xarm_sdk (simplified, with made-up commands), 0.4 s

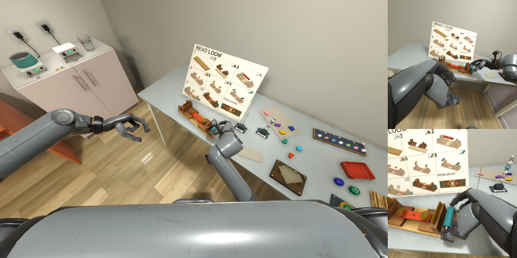R 485 -125 56, 47 44 -76, 59 -80 -10, 46, tips 16 4 124, 27 88 125, 6 45 63, -13 42 57. L 398 201 163, -32 -69 -64, -91 42 0, 34, tips 17 -21 123, 26 -72 124, 6 -72 124, -13 -41 67. Base. Camera 121 -2 609, 55 -1 -83, -2 -100 0
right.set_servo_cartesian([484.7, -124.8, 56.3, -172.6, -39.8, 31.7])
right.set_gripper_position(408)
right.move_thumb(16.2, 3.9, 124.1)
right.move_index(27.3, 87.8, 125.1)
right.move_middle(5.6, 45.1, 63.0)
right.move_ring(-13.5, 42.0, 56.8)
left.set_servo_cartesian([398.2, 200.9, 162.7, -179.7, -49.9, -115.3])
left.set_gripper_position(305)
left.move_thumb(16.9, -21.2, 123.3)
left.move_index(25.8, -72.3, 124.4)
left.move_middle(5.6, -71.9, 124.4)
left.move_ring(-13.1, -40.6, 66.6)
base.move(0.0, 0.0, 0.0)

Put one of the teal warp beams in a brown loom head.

right.set_servo_cartesian([484.9, -124.6, 52.4, -172.6, -39.8, 31.7])
right.set_gripper_position(274)
right.move_thumb(19.1, 24.4, 123.9)
right.move_index(26.3, 68.4, 123.6)
right.move_middle(5.6, 45.2, 63.0)
right.move_ring(-13.3, 41.3, 57.4)
left.set_servo_cartesian([397.9, 200.7, 163.0, -179.7, -49.9, -115.3])
left.set_gripper_position(300)
left.move_thumb(16.9, -21.2, 123.2)
left.move_index(25.8, -72.4, 124.3)
left.move_ring(-13.2, -40.6, 65.8)
